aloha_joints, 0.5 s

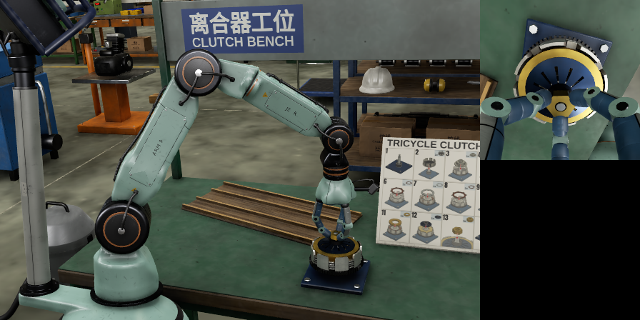R joints 62 21 100 12 55 127, 220 -430 123, 0 1 -100, -96 26 0, 22, tips 0 -18 146, 17 10 146, -16 10 146. Torso joints 205. Base. Camera -990 -679 772, 87 35 -34, 35 -93 -7
[1.088, 0.374, 1.738, 0.201, 0.961, 2.209, 0.15, 0.000, -0.018, 0.146, 0.017, 0.010, 0.146, -0.016, 0.010, 0.146, 0.205, 0.000, 0.000, 0.000]

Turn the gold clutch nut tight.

[1.089, 0.373, 1.738, 0.201, 0.961, 2.411, 0.24, 0.000, -0.026, 0.147, 0.023, 0.013, 0.146, -0.022, 0.013, 0.147, 0.205, 0.000, 0.000, 0.000]
